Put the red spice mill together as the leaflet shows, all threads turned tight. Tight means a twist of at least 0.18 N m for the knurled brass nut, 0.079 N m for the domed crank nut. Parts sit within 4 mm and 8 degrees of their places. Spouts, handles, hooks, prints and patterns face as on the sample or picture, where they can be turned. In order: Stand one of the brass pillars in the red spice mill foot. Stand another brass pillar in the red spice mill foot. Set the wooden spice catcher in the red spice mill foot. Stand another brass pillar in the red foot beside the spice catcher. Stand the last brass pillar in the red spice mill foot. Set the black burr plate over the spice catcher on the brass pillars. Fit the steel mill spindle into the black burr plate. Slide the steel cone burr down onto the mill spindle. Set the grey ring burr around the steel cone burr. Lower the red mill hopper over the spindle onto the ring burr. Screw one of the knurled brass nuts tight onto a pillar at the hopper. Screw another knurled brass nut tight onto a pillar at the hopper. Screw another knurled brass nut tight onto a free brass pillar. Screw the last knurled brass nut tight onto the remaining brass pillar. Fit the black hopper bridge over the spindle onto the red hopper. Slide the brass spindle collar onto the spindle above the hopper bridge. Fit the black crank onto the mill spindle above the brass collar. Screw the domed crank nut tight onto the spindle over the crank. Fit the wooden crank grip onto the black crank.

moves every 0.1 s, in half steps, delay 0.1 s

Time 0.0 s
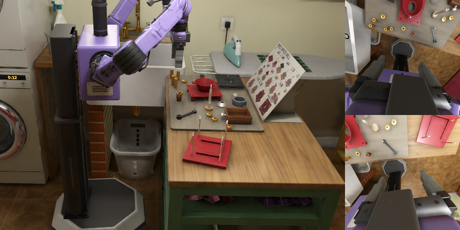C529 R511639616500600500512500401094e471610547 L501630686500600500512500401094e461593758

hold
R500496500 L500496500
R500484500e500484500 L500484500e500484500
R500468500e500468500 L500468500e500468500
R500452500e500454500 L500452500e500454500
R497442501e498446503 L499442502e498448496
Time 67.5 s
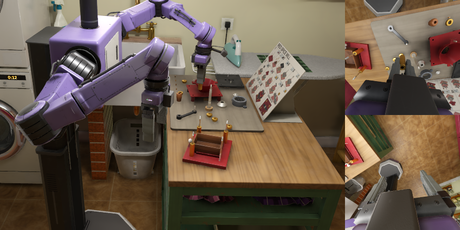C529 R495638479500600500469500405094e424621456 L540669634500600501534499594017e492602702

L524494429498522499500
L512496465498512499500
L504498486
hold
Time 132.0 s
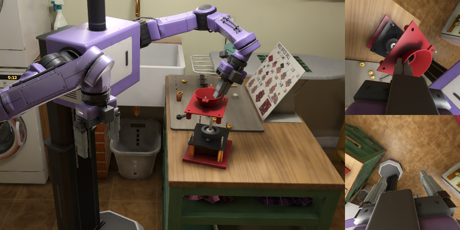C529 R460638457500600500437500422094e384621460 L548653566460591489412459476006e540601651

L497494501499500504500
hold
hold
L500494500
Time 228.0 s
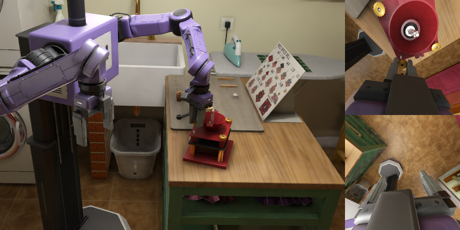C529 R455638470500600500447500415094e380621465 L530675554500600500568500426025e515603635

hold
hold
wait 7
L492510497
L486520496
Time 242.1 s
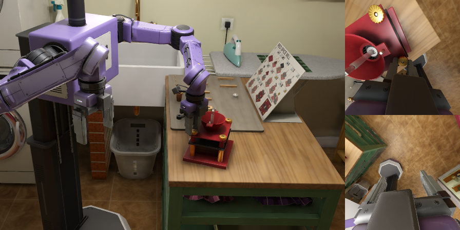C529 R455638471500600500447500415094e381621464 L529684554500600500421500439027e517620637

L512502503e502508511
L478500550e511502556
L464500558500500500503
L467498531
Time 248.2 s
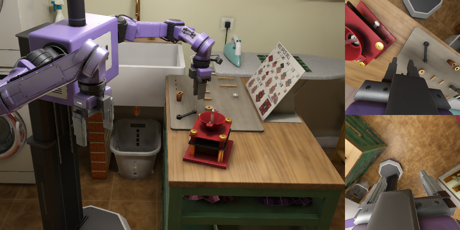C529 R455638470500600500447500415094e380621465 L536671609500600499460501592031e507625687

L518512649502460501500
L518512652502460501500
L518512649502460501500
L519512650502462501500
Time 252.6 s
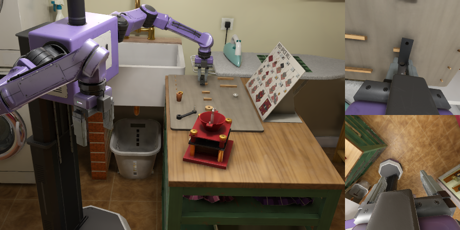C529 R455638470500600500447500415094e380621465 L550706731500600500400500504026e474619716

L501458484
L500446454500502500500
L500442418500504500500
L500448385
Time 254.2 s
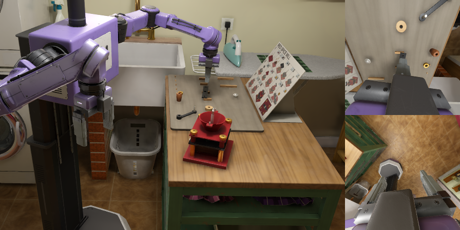C529 R455638470500600500447500415094e380621464 L550683673500600500401500512000e478619714

L502520530500500500540
L502542562
L504564592
L505572597
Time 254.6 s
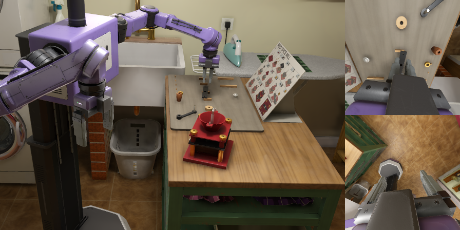C529 R455639470500600500447500415094e380621464 L551686677500600500401500512034e477619715

L504566570
L501552534
L500530507501502498500
L500514500
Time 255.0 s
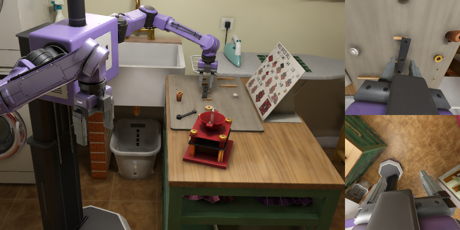C529 R455638471500600500447500415094e380621464 L551698691499600500401499512040e475619716

hold
hold
hold
hold
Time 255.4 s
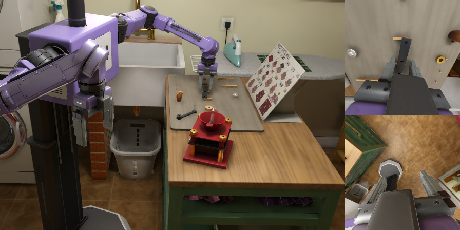C529 R455638470500600500447500415094e380621464 L551700691500600500401500513040e475619715

hold
L499512497
L499524497
L501534498
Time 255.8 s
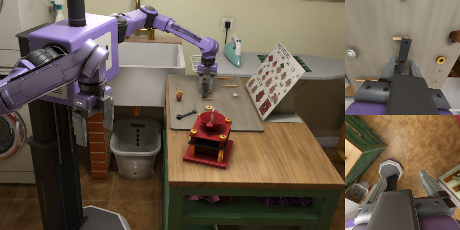C529 R455638470500600500447500415094e380621464 L551701691500600500401500513040e475620715

L503532499
L500522500
hold
hold
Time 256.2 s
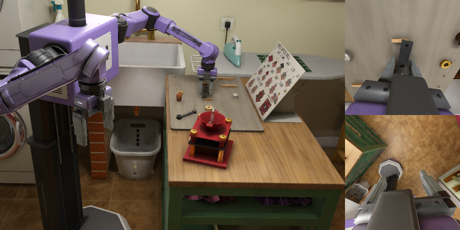C529 R455638470500600500447500415094e380621464 L551706691500600500401500513040e477621715

hold
hold
L502500501500500500460
hold
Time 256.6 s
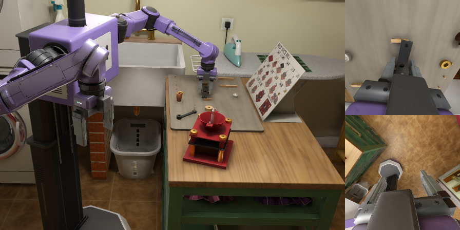C529 R455638470500600500447500415094e380621464 L551706691500600500401500513038e477621715

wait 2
L500496500
L500484500
L501466498
L499442497
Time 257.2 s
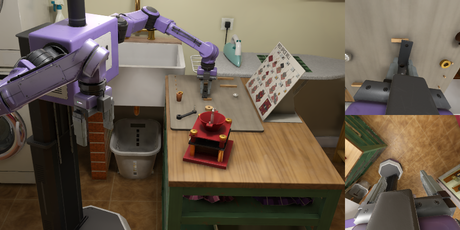C529 R455638470500600500447500415094e380621464 L551706691500600500401500513026e477620715

L499424490
L498422463
L500430432
L500444396499502502500
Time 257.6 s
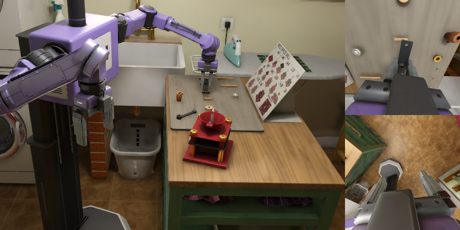C529 R455638470500600500447500415094e380621464 L551694688500600500401500512026e474619716

L501452373499504502500
L500456360500506500500
L501454356
L498456356500504500500e568506452
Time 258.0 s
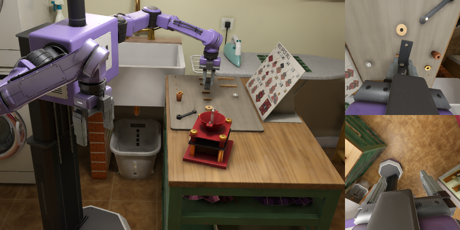C529 R455638470500600500447500415094e380621464 L551684667500600500401500514026e481619712

L498456356499504502500e571510444
L498456356499504502500e573506438
L499456357498504499500
L499456357498504499500
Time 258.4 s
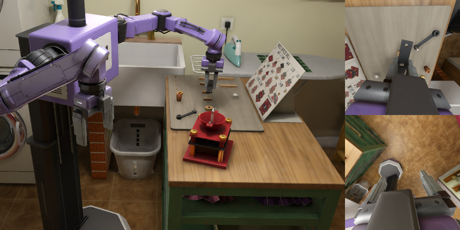C529 R455638470500600500447500415094e380621464 L551676641500600500401499517026e495620702

L498456356500504500500
L498454356500504500500e567484400
L499456357500504500500
L499456357498504499500
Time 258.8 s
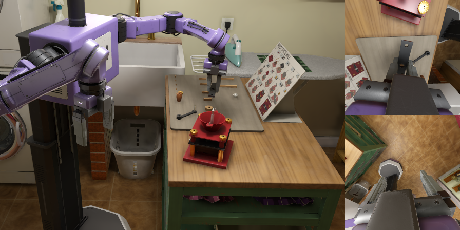C529 R455638470500600500447500415094e380621464 L551668614500600501402499519026e508617686

L499456357498504499500e540478383
L499454357498504499500
L498456359498504499500
L499458369498504499500e509474376
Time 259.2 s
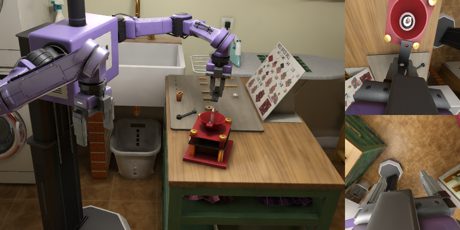C529 R455638470500600500447500415094e380621465 L551660588499600500402499522026e516613663

L499464384498504499500e499482386
L499480412e495492410
L500494440498502499500
L502508472
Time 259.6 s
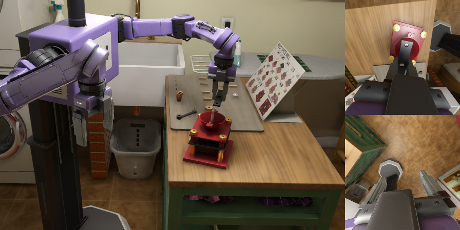C529 R455638470500600500447500415094e380621464 L550654565499600500403499524026e517609642

L503512492
L502512501
L501508503
hold
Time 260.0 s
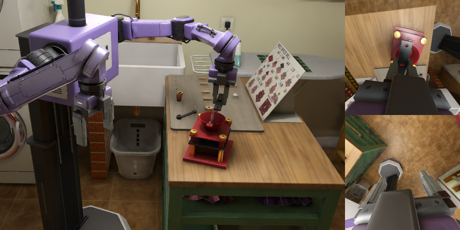C529 R455638470500600500447500415094e380621464 L551656562500600500403500524026e517610638

hold
L500500500
hold
hold
hold
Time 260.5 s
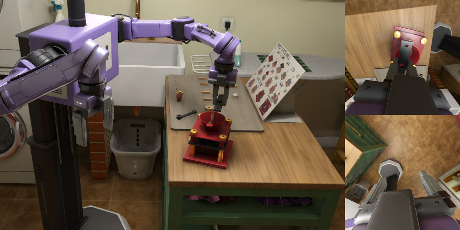C529 R455638470500600500447500415094e380621464 L551657562500600500403500525026e517610638

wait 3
L487502508500502500500
L476506515500504500500
L472512517500504500500
L476516515500504500500
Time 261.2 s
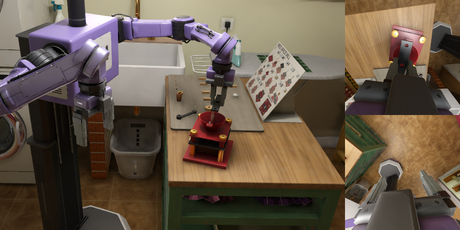C529 R455638470500600500447500415094e380621464 L548657563500600500403500526026e517610640

L486522510e503516514
L493528503e502522508
L500536500
L500542500
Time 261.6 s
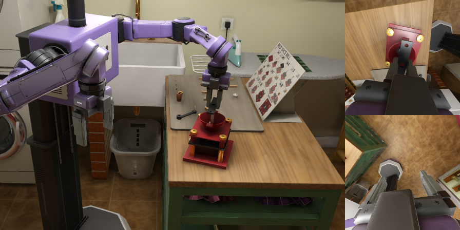C529 R455638470500600500447500415094e380621464 L546662565500600500404500527026e517613644

L500540500
L499534502
L499526502
L500520500
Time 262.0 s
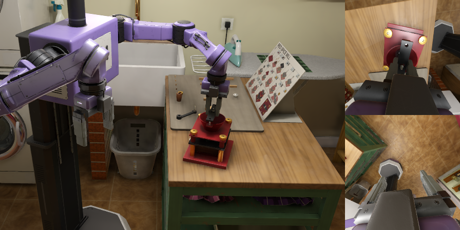C529 R455638470500600500447500415094e380621464 L546669565500600500404500527026e518616644

L500518500
L500518500
L500512500
hold
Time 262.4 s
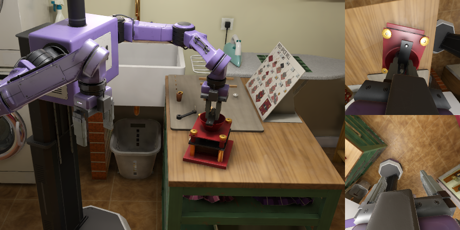C529 R455638470500600500447500415094e380621464 L546673565500600500404500527026e518618644

hold
hold
L499502502500500500514
hold
hold
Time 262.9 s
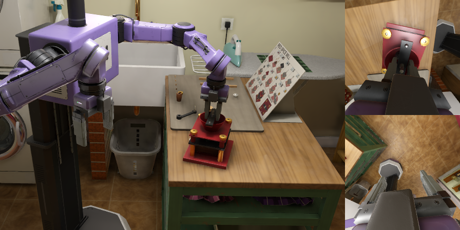C529 R455638470500600500447500415094e380621464 L546673565500600500404500527040e518618644

L500500500
L500490500e499504502
L500476500
L500450500
L500426500
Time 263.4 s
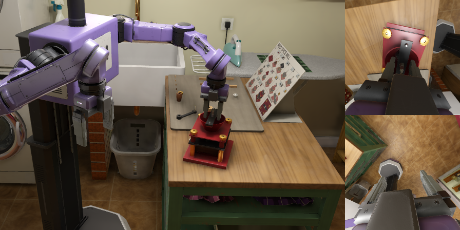C529 R455638470500600500447500415094e380621465 L546672565500600500404500527040e518618644

L495428521500492500500
L488458557500480500500e499476562
L481496596500466500500e497498601
L477524624499456502500e490508623
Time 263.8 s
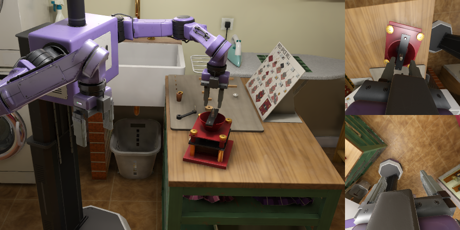C529 R455639470500600500447500415094e380621465 L545661568500600500403500523040e518611648

L476540640501450503500e477510634
L476546643501446503500e466514634
L479548642502446501500
L482548642502446501500
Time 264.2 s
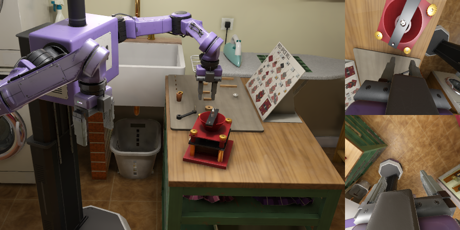C529 R455638470500600500447500415094e380621464 L541666592500600499400500493040e514613672

L485548644502446501500
L489548645502446501500
L494546645500446500500e418518601
L498546643500448500500e413520591
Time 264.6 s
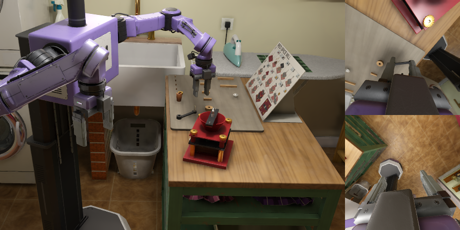C529 R455638470500600500447500415094e380621464 L538675618500600500409500460040e502615694

L499544644502450501500e407516577
L496544642502450501500
L490542640502450501500
L481542636500450500500
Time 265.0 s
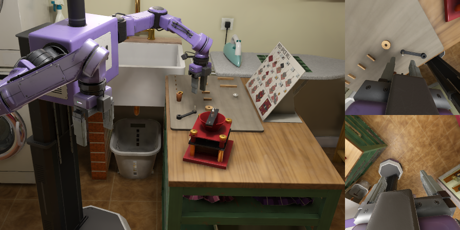C529 R455638470500600500447500415094e380621464 L538683645500600500427500432040e485618710

L467542635500452500500
L453542630502452501500
L441542627502452501500
L432540623502452501500e387490525
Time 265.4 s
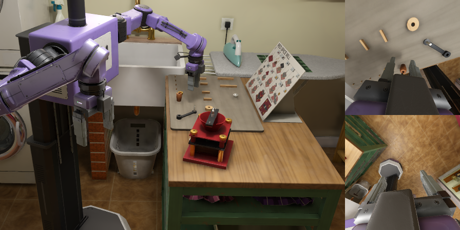C529 R455638470500600500447500415094e380621464 L533691670500600499451500413040e466619719

L437542605500460500500
L455546571500474500500
L478542536500486500500
L494530513
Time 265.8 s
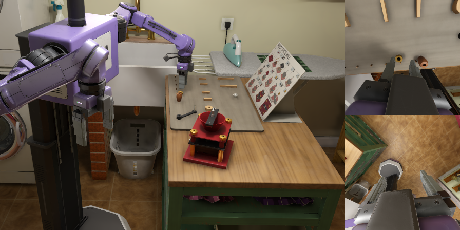C529 R455638470500600500447500415094e380621464 L522699689500600499475499403040e449618722

hold
L500504500
hold
hold
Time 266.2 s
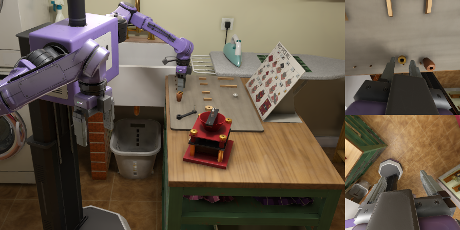C529 R455638470500600500447500415094e380621465 L521703691500600500478500403040e449618722

hold
hold
L497512501
L494524501
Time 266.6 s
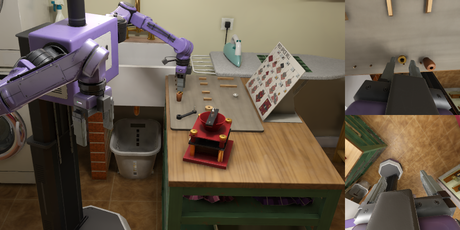C529 R455638470500600500447500415094e380621465 L521703691500600500478500403040e449618722

L494534501
L497532501
L500522500
hold
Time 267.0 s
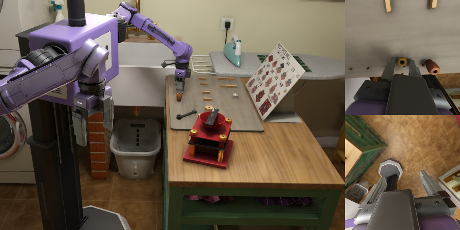C529 R455638470500600500447500415094e380621465 L520708691500600500478500403040e450618722

L500502500
hold
hold
L500500500500500500460
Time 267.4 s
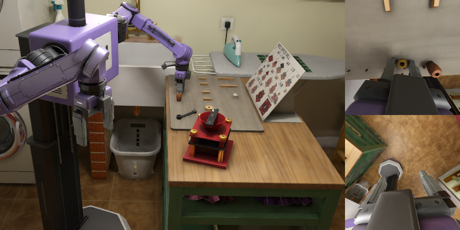C529 R455638470500600500447500415094e380621465 L520709691500600500478500403040e451618722

hold
hold
hold
L500492500
L500476500
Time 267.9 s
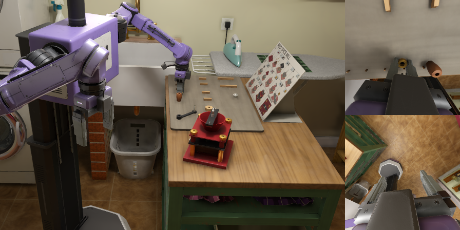C529 R455638470500600500447500415094e380621465 L520709691500600500478500403025e451618722

L503456495
L508436488
L522432464
L544438431502498501500
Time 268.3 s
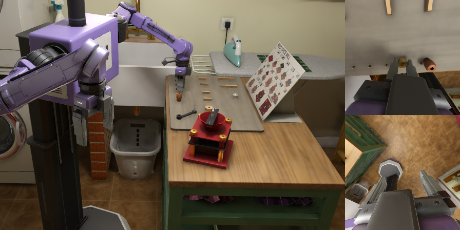C529 R455638470500600500447500415094e380621464 L521702690500600499478500403025e448618722

L562448400
L573454385500496500500
L567456379
L553454374500496500500
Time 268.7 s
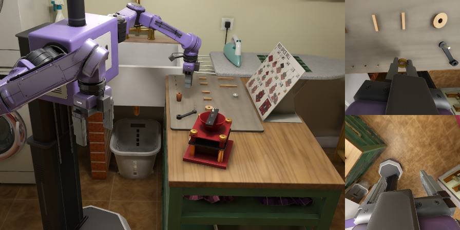C529 R455638470500600500447500415094e380621465 L530692675500600500479500402022e462618720

L534454371
L520452366498496499500
L508454363498496499500
L502452361
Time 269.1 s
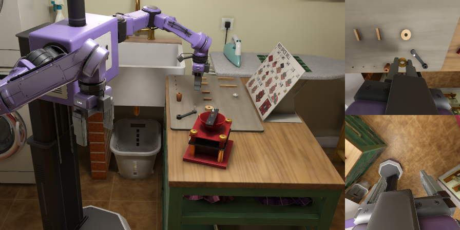C529 R455638470500600500447500415094e380621465 L538683651500600500481500402023e482618712

L500454360500496500500e591490426
L502452361e588486412
L507452360498496499500e582484406
L512448361498496499500e576474394
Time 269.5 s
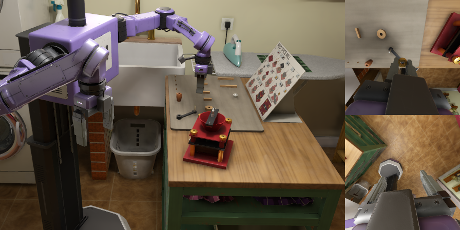C529 R455638470500600500447500415094e380621464 L538675625500600501484501401023e499616699

L516450361e568470384
L520450362498496499500e558468378
L522450363498496499500e547468373
L525450363e536470368
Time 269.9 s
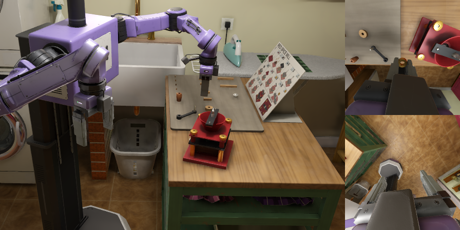C529 R455638470500600500447500415094e380621464 L541665600500600501486501401023e512611678

L527452371498496499500e524476371
L527456381e512480378
L524468403e503486399
L518486430498498499500e497494428
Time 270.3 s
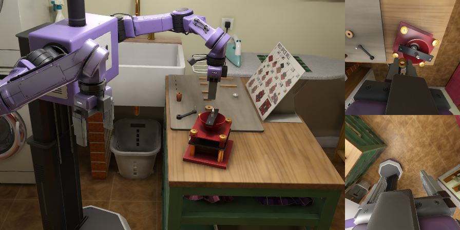C529 R455638470500600500447500415094e380621465 L546657575499600501488501401023e517606654

L511502462
L507512486
L504514498
L502512501
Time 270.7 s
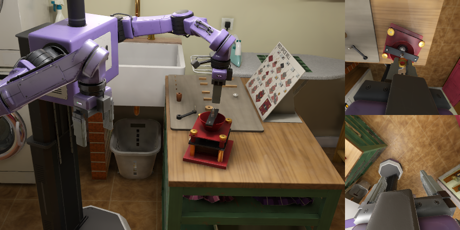C529 R455638470500600500447500415094e380621464 L548656565500600500489500401023e517605643

hold
hold
hold
hold
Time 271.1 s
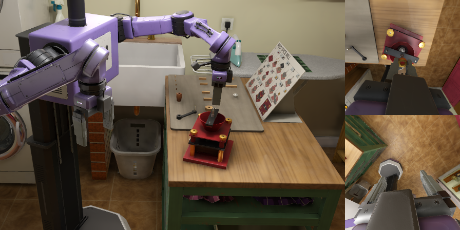C529 R455638470500600500447500415094e380621464 L548657565500600500489500401023e517606643

hold
hold
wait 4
L493510503
L488522504
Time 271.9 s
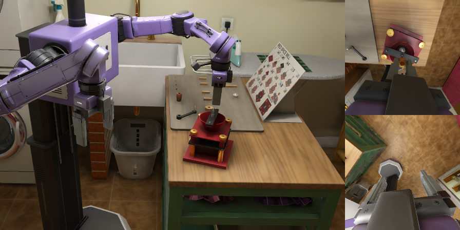C529 R455638470500600500447500415094e380621464 L548657565500600500489500401023e517606643

L489532502
L494534501
L497538501e503524502
L500538500e502524504
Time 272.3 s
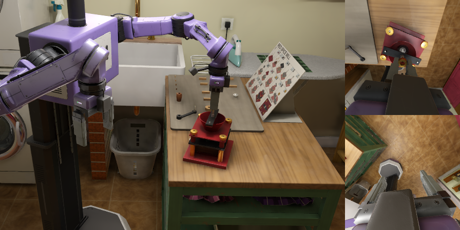C529 R455638470500600500447500415094e380621464 L546663566500600500489500401023e517608644

L500536500e503524499
L500528500
L500524500
L500518500
